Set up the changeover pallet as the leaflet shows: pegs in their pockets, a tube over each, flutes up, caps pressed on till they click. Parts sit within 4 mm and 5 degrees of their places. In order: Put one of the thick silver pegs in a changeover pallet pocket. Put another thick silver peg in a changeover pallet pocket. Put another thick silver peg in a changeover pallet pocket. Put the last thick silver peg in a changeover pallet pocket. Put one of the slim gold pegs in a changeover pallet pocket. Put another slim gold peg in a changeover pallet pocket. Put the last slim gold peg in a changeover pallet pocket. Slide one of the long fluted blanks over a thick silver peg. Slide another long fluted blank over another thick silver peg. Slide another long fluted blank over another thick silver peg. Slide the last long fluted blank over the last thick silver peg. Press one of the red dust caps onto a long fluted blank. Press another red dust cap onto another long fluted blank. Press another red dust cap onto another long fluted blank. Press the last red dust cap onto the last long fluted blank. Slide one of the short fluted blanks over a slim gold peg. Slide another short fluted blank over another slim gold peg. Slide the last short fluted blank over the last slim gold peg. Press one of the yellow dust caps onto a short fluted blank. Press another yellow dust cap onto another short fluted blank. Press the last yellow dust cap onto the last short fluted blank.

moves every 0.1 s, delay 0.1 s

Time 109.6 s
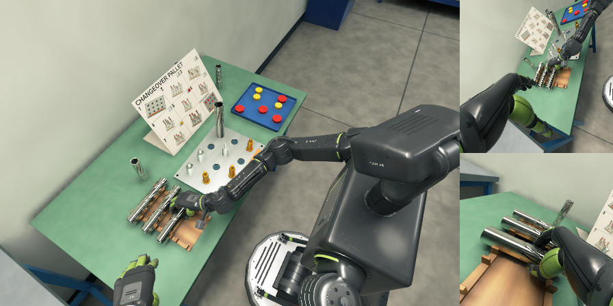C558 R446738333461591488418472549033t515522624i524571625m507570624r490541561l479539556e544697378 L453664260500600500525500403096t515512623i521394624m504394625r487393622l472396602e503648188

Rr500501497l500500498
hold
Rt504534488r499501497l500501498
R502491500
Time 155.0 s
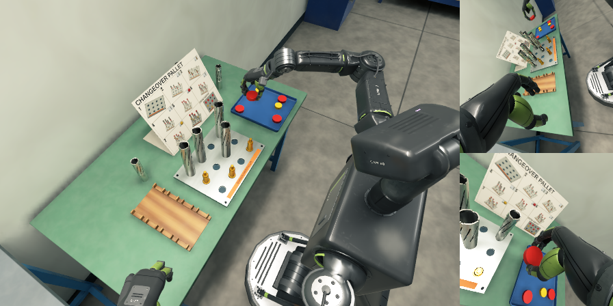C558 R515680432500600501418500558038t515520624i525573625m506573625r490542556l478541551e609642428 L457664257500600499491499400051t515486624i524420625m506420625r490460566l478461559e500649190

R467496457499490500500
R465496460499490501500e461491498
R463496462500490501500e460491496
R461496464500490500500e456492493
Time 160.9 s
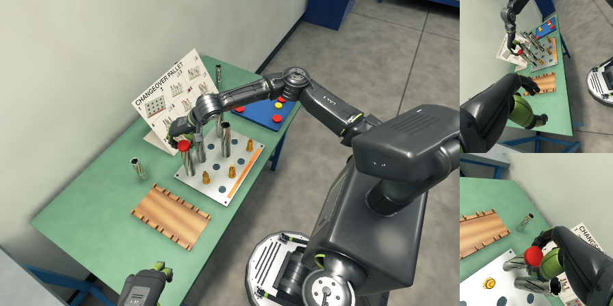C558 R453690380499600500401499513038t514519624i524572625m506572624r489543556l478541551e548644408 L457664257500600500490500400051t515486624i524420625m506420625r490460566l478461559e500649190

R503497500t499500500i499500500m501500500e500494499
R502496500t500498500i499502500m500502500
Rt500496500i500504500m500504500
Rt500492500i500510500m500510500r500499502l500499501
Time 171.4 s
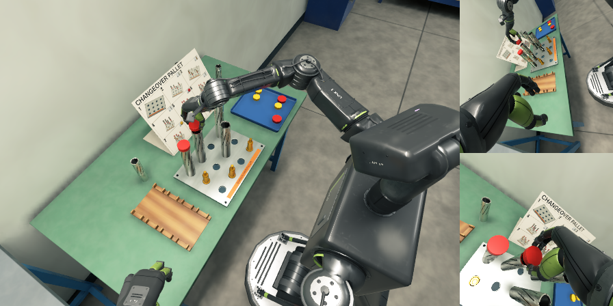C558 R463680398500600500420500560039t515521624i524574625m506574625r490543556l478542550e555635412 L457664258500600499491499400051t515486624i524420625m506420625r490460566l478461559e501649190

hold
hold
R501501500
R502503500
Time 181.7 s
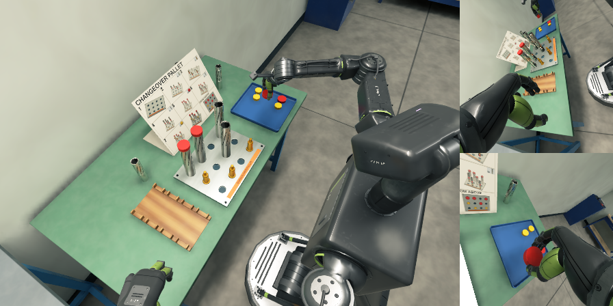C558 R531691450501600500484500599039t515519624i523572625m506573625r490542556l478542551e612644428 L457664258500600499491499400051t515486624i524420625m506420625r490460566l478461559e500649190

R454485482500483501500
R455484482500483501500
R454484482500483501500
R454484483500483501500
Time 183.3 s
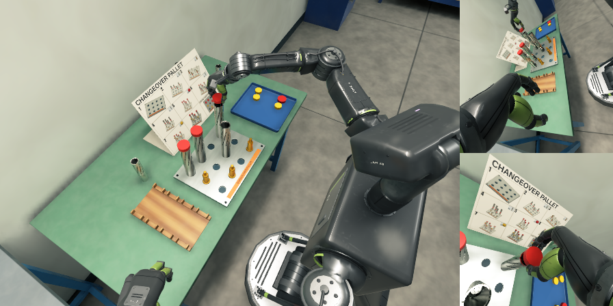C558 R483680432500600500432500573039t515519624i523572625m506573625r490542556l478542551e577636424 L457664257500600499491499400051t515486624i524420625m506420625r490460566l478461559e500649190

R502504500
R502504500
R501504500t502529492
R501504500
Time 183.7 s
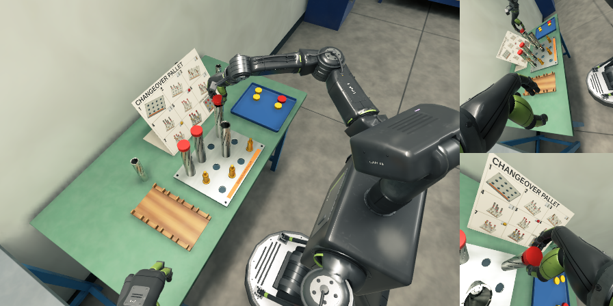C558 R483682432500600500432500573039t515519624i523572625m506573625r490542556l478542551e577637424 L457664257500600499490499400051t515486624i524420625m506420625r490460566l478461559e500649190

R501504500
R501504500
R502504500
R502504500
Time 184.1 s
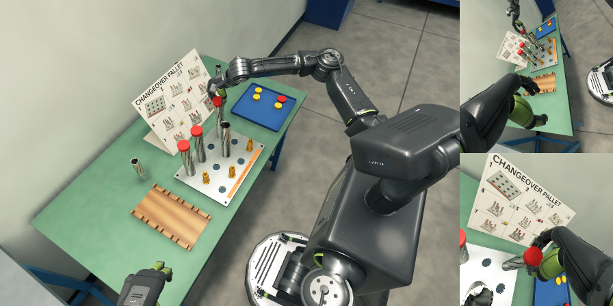C558 R483684432500600500432500573039t515519624i523572625m506573625r490542556l478542551e577638424 L457664257500600499491499400051t515486624i524420625m506420625r490460566l478461559e500649190

R502505500
R501505499
R501504500
R501504500
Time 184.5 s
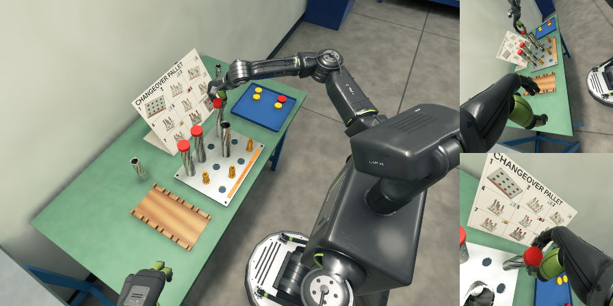C558 R483687432500600500432500573039t514519624i523572625m506573625r490542556l478542551e577639424 L457664257500600499491499400051t515486624i524420625m506420625r490460566l478461559e500649190

R502504500
R502504500
hold
hold
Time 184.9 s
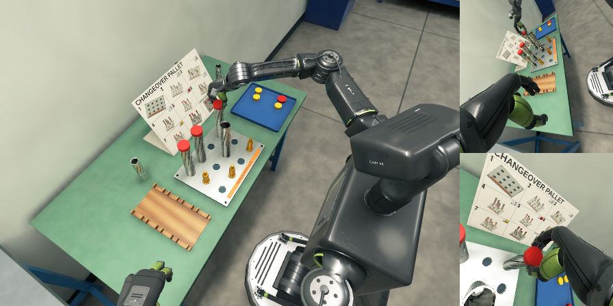C558 R483688432500600500432500573039t514519624i523572625m506573625r490542556l478542551e577640424 L457664257500600499491499400051t515486624i524420625m506420625r490460566l478461559e500649190

hold
R501503500
R501506500
R502508500
R502511500
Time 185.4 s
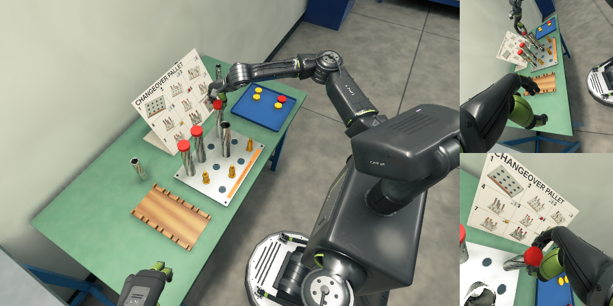C558 R483689432499600500432499573038t514519624i523572625m506573625r490542556l478542551e577640425 L457664257500600500491500400051t515486624i524420625m506420625r490460566l478461559e500649190

hold
hold
R502510500
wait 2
R502512500
R502513500
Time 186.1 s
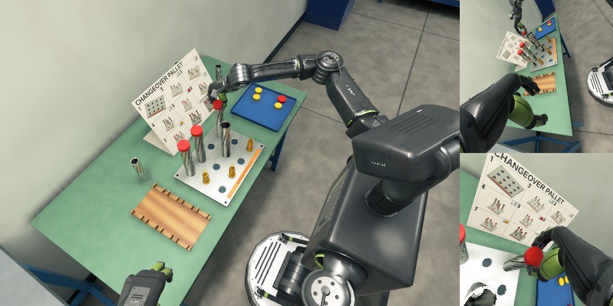C558 R483689432499600501432499573038t514519624i523572625m506573625r490542556l478542551e577641425 L457664257500600500490500400051t515486624i524420625m506420625r490460566l478461559e500649190

hold
hold
R503504500t503523495i499489498m500489497
R502497500t501508499i500496499m500496499
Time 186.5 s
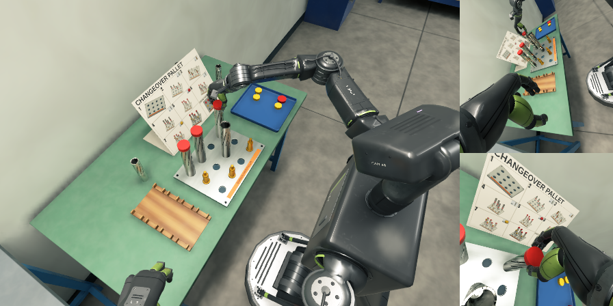C558 R483689432499600501432499573038t514519624i523571625m506573625r490542556l478542551e577641425 L457664257500600500490500400051t515486624i524420625m506420625r490460566l478461559e500649190

R502497500t500499500i500501500m500501500
Rt500497500i500503500m500503500
Rt500496499i499505500m500505500
R502497499t500492500i500510500m500510500r500500503l501498502
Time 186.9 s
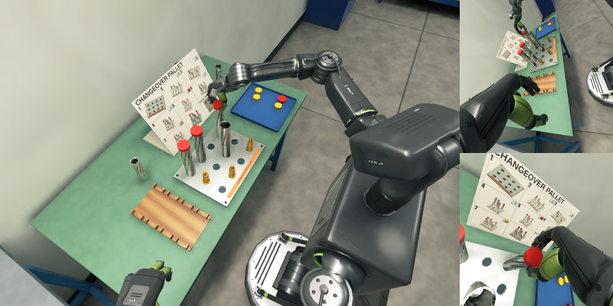C558 R483689432500600500432500573044t514516624i524574625m506575625r490542556l478542551e577640425 L457664258500600499491499400051t515486624i524420625m506420625r490460566l478461559e500649190

Rt501494500i500509500m501510500r500499504l501497504
Rt501497500i500505500m501505500r500500505l500498504
R502497501t501498500i500504500m501503500r500500504l500499503
R505488504r500500504e504492500
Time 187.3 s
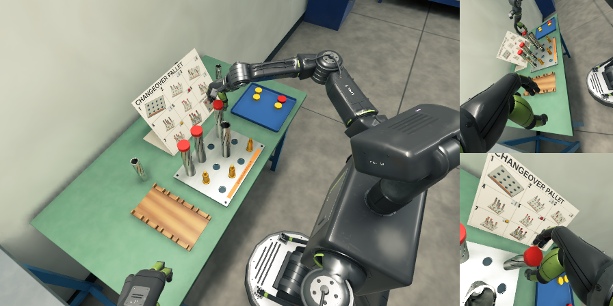C558 R483688432500600500432500573059t515510624i523583625m506584625r490542561l478540555e577640425 L457664257500600499491499400051t515486624i524420625m506420625r490460566l478461559e500649190

R512480509500498500500r500500502l500500502
R526485518500496500500r500500502
R538495527500495500500l500500502
R542503531500494500500
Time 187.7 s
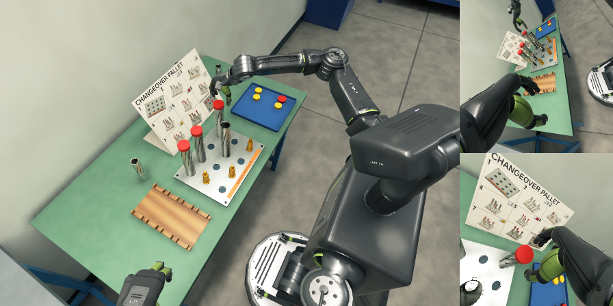C558 R491683438500600500429500570062t515508624i523585625m507586625r490542564l478540557e588639427 L457664257500600500490500400051t515486624i524420625m506420625r490460566l478461559e500649190

R542506531500494500500r500499501l501500502 L502499501500500500500
R541507530500494500500
R541507529500494500500r500499501
R541506530500494500500r500499501l500500501
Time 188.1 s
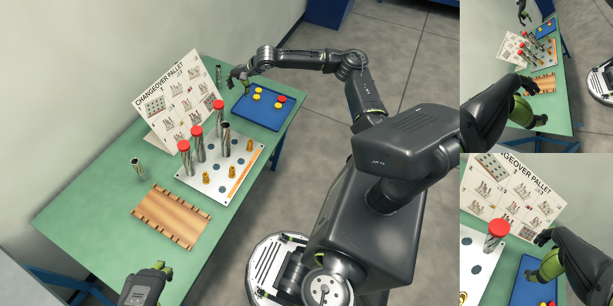C558 R509686451500600500423500564062t515508624i523585625m507586625r490541565l479539559e606644428 L457664258500600500491500400051t515486624i524420625m506420625r490460566l478461559e500649190

R541506530500494500500e534505496
R541507530500494500500
R541506530500494500500
R541506530500494500500
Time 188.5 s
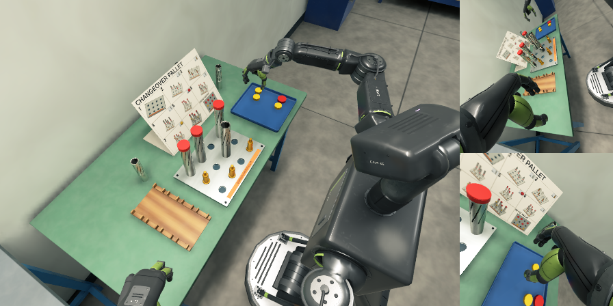C558 R526689465500600500417500556062t515508624i523585625m507586625r490540566l478539560e620647427 L457664257500600500491500400051t515486624i524420625m506420625r490460566l478461559e500649190

R542506530500494500500
R541506529500493500500
R541507529500493500500
R540511529500494500500
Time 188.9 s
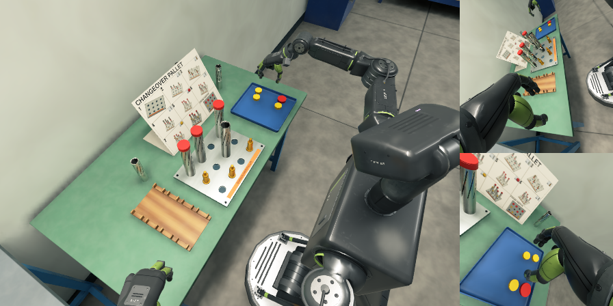C558 R544692478500600500412500547062t515508624i523585625m507586625r490540566l478539560e628649424 L457664258500600500491500400051t515486624i524420625m506420625r490460566l478461559e500649190

R538517527500495499500
R534525524501495499500
R529533520501495500500
R522541515
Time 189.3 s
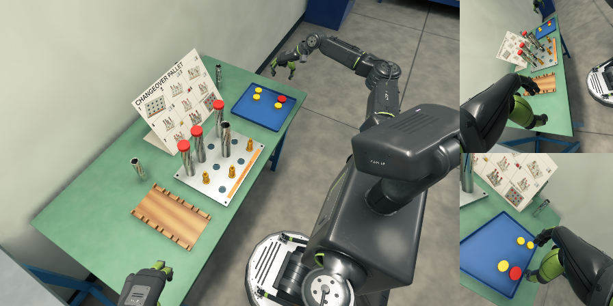C558 R560702489500600500408500540063t515508624i523585625m507586625r490540566l478539560e629651424 L457664258500600500491500400051t515486624i524420625m506420625r490460566l478461559e500649190

R515546509500498500500
R508549504 L500499499
R503547501e486508505
R501537499
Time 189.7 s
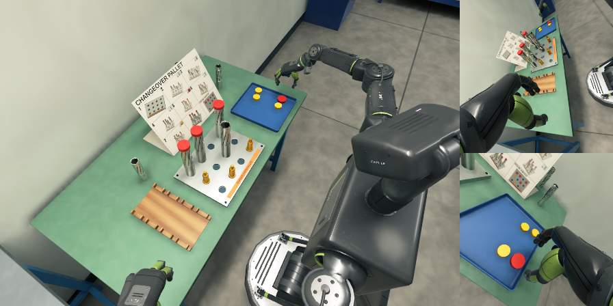C558 R565723493500600499407500537063t515508624i523585625m507586625r490540566l478539560e624655425 L457664258500600499491500400051t515486624i524420625m506420625r490460566l478461559e500649190

R501525499
R501513498
R501502499
hold
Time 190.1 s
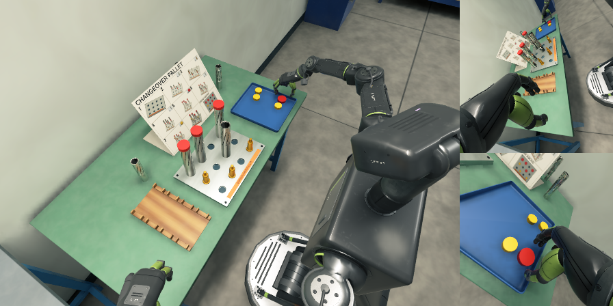C558 R565732493500600500407500538063t515508624i523585625m507586625r490540566l478539560e622657426 L457664258500600499491499400051t515486624i524420625m506420625r490460566l478461559e500649190

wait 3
R499498499
R499498498
hold
hold
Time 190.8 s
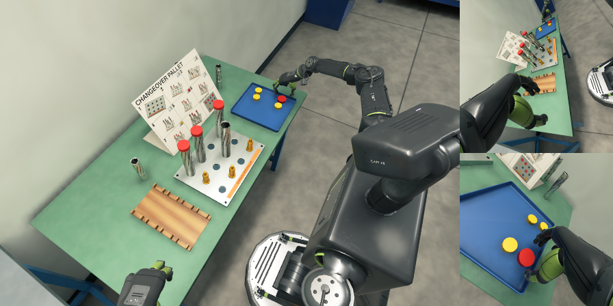C558 R565732493500600500407500538063t515508624i523585625m507586625r490540566l478539560e622657426 L457664258500600499491499400051t515486624i524420625m506420625r490460566l478461559e500649190

R501500499t500502500i500498500m500499500
R500508499t500506500i500495500m500495500
R498516498i500495500
R498518498t500505500i500495500m500495500
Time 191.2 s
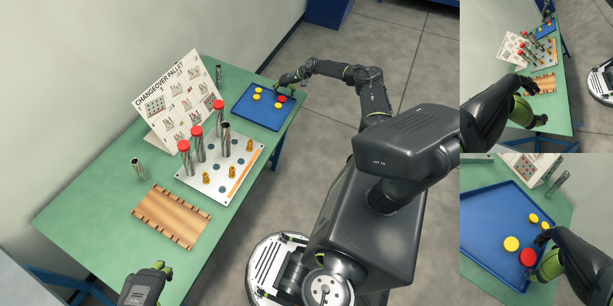C558 R564736493500600500407500537054t515512624i523581625m507582625r490540566l478539560e621659426 L457664258500600500491500400051t515486624i524420625m506420625r490460566l478461559e500649190

R500516499t500504500i500495500m500495500
R500509499t500504500i500495500m500495500
Rt500504500i500495500m500495500
Rt500504500i500495500m500495500
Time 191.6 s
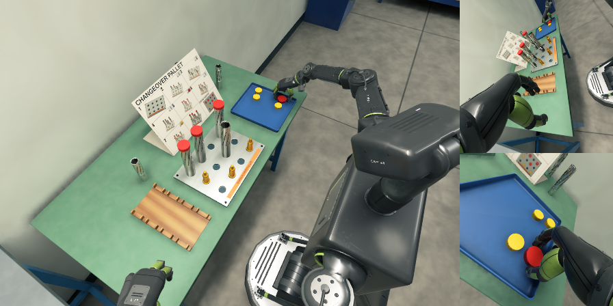C558 R564741493500600500407500538044t515517624i523576625m507576625r490540566l478539560e619661426 L457664258500600499491499400051t515486624i524420625m506420625r490460566l478461559e500649190

Rt500499500i500496500m500495500
Rt500501500i501500500m499500500
Rt501513498i500496499m500496499r500500499l501500499
Rt502525495i499491498m500492497r500500497l501500497
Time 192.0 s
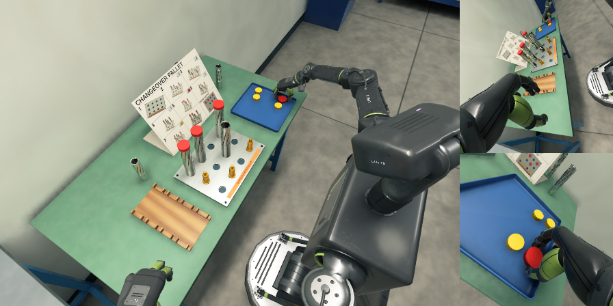C558 R564741493500600500407500538042t515517624i524574625m506574625r490540566l479539559e619661426 L457664258500600499491500400051t515486624i524420625m506420625r490460566l478461559e500649190

Rt502530492i498486497m500487496
Ri498485497r500500497
Rt502529492i498483496m499484495r500500497l500500498
Rl500500498
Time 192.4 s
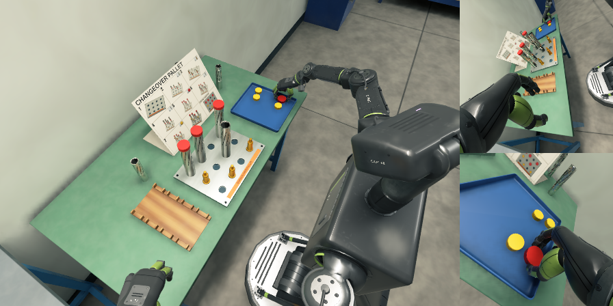C558 R564741493500600500407500538039t516520624i524573625m506574625r490540562l479539556e619661426 L457664258500600499491499400051t515486624i524420625m506420625r490460566l478461559e500649190

R501497500t502529492r500500497l500500498
R501485500r500500497l501501498
R500470499
R497456495m500486495r500501497l500501498
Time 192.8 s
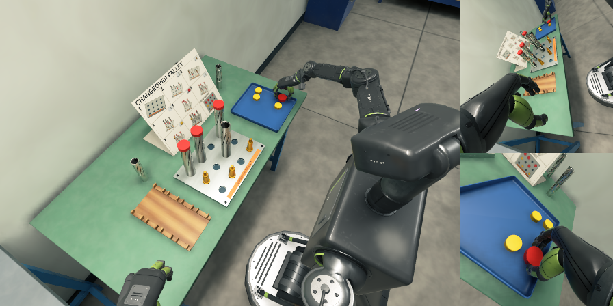C558 R564735493500600500407500538039t516519624i524573625m505573625r490540559l479540554e621658426 L457664258500600499491499400051t515486624i524420625m506420625r490460566l478461559e500649190

R494449491500499500500
R488449485500498500500
R482453479500497500500r499501499l500501499
R477460472500496500500
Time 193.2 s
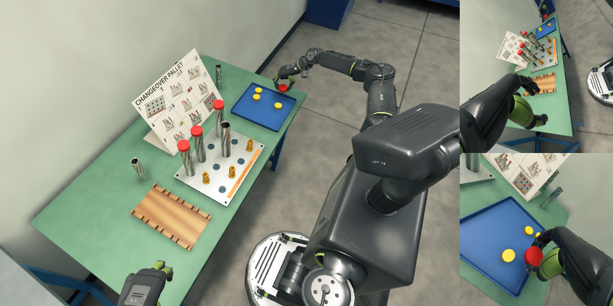C558 R559714487500600500406500535039t516519624i524573625m505573625r490541557l478541552e629652424 L457664258500600499491499400051t515486624i524420625m506420625r490460566l478461559e500649190

R473467467500495500500
R469474463499494500500t501530492r500502499l500500499
R468480461499494500500
R467483459499494500500
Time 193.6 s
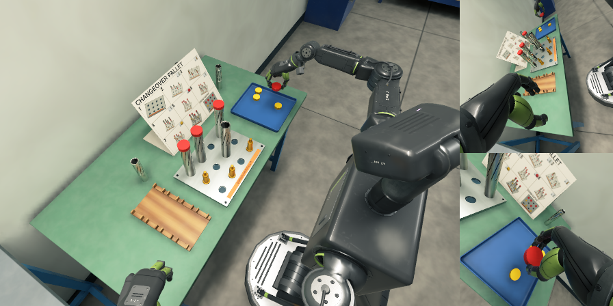C558 R546702471500600500404500528039t515519624i524573625m505573625r490543556l478542551e631651423 L457664258500600499491499400051t515486624i524420625m506420625r490460566l478461559e500649190

R467483459500494500500e492494503 Le500501500
R467483459500494501500
R467483460500494501500
R468485460499494500500
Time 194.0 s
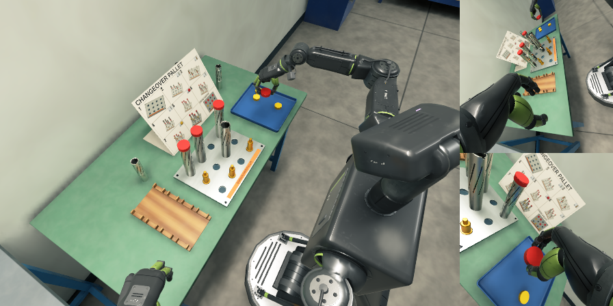C558 R532695454500600501402500519039t515519624i524573625m505573625r490543556l478542551e626648425 L457664258500600499490499400051t515486624i524420625m506420625r490460566l478461559e500649190

R467483460499495500500
R467483460499494500500
R468483460500494500500
R468483460500494501500e473488504
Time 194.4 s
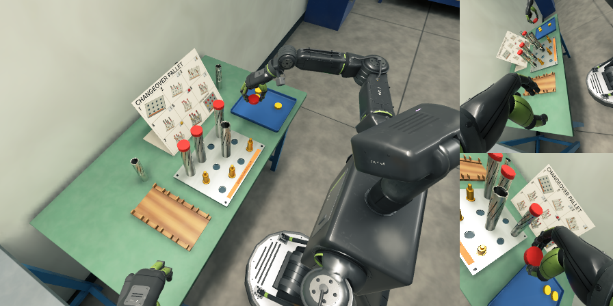C558 R517688437501600500401500510039t515519624i524572625m505573625r490543556l478542551e616646427 L457664258500600499491499400051t515486624i524420625m506420625r490460566l478461559e500649190

R468483460500494501500
R468483460500494500500
R468484460499495500500
R468484460499495500500
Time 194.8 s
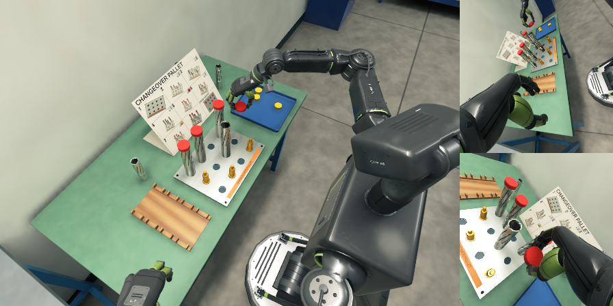C558 R502681419500600500400500502039t515519624i524572625m505573625r490543556l478542551e601641428 L457664257500600500491500400051t515486624i524420625m506420625r490460566l478461559e500649190

R470486463500495500500
R476495470500495501500e472492496
R484503479500497501500
R494504490
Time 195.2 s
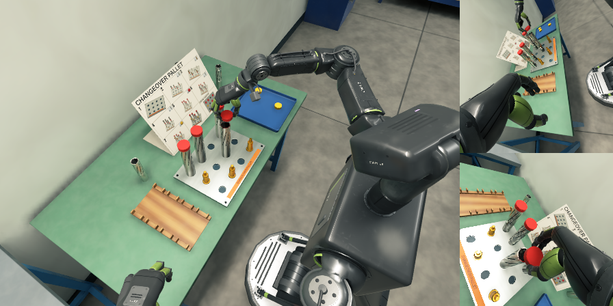C558 R491679405500600500400500495039t515519624i524572625m505573625r490543556l478542551e589637427 L457664257500600500490500400051t515486624i524420625m506420625r490460566l478461559e500649190

R500501498
hold
hold
R501499500
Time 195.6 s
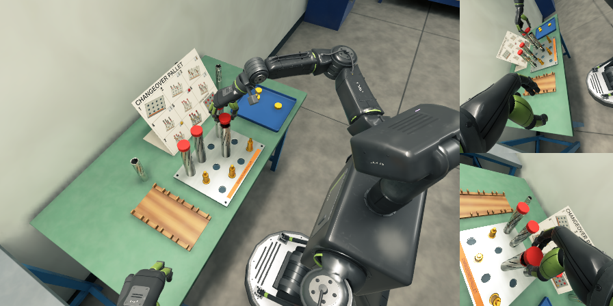C558 R490680405500600500400500495039t515519624i524572625m505573625r490543556l478542551e588638427 L457664257500600500491500400051t515486624i524420625m506420625r490460566l478461559e500649190

hold
hold
R502500501
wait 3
R502500500
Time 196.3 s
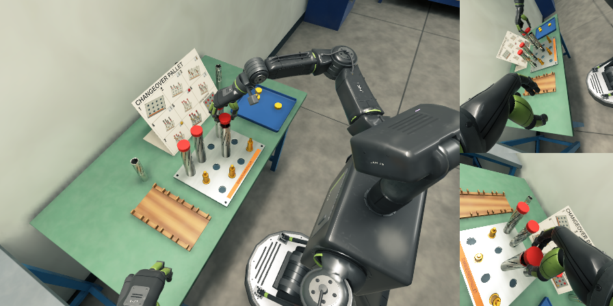C558 R491680405500600500400500495039t515519624i524572625m505573625r490543556l478542551e588638427 L457664257500600500491500400051t515486624i524420625m506420625r490460566l478461559e500649190

R502502500
R502504499
R502504499
R502504499
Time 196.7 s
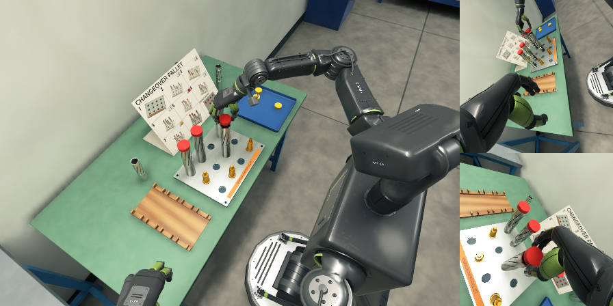C558 R491682405500600500400500495039t515519624i524572625m505573625r490543556l478542551e588638427 L457664257500600500491500400051t515486624i524420625m506420625r490460566l478461559e500649190

R502504500
R502504500
R502504499
R502504499
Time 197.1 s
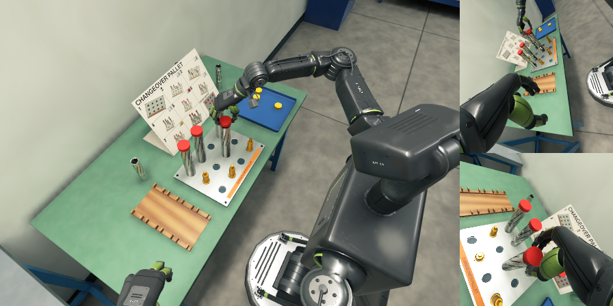C558 R491684404500600500400500495039t515519624i524572625m505573625r490543556l478542551e588639427 L457664257500600500491500400051t515486624i524420625m506420625r490460566l478461559e500649190

R501504500
R501504500
R501504500
R502505500
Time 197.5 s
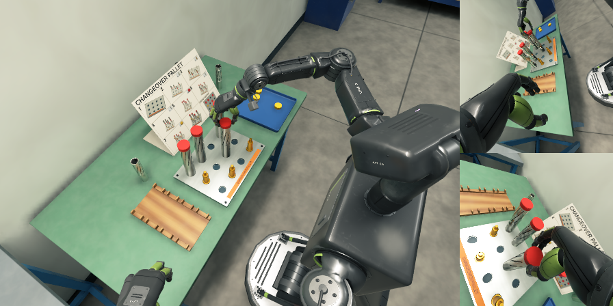C558 R491686404500600500400500495039t515519624i524572625m505573625r490543556l478542551e588640427 L457664257500600500491500400051t515486624i524420625m506420625r490460566l478461559e500649190

R502505500
R502505500
R502504500
R502503500
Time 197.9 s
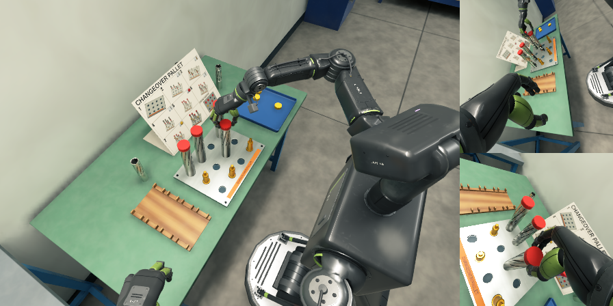C558 R491688404500600500400500495039t515519624i524572625m505573625r490543556l478542551e589641427 L457664257500600500491500400051t515486624i524420625m506420625r490460566l478461559e500649190

hold
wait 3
R501502500
R501506500
R502508500
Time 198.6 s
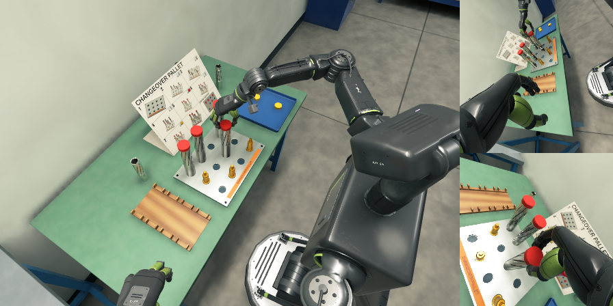C558 R491689404500600500400500495038t514519624i524572625m505573625r490543556l478542551e588642427 L457664257500600500491500400051t515486624i524420625m506420625r490460566l478461559e500649190

R502510500
R502511500
Rt504530491m501486496
hold
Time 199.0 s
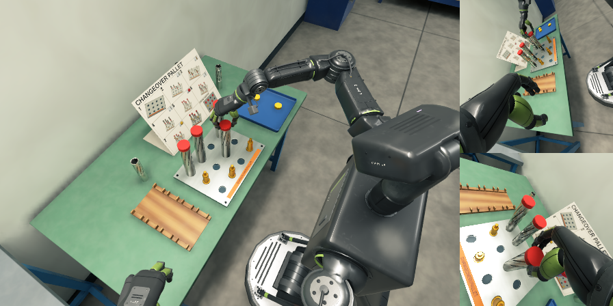C558 R491690404499600500400499495038t514519624i524572625m506573624r490543556l478542551e588642427 L457664257500600500491500400051t515486624i524420625m506420625r490460566l478461559e500649190

hold
R503511500
R503512500
Ri498486497m499486496
hold
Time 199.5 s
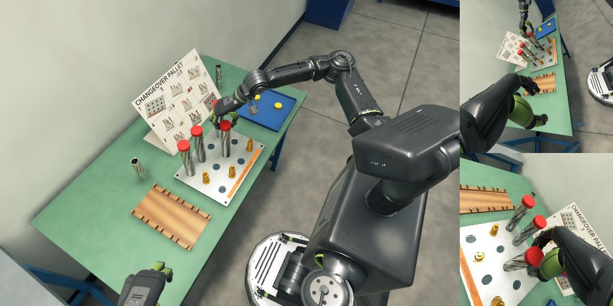C558 R491690404498600500400498495038t514519624i524572625m506573624r490543556l478542551e588642427 L457664257500600500490500400051t515486624i524420625m506420625r490460566l478461559e500650190

hold
R503503500t502516497i499493499m500493499
R503497500t501500500i500499500m501500500
R502496501t500498500i500502500m501502500e499493499
Rt500496500i500504500m501504500e499494499
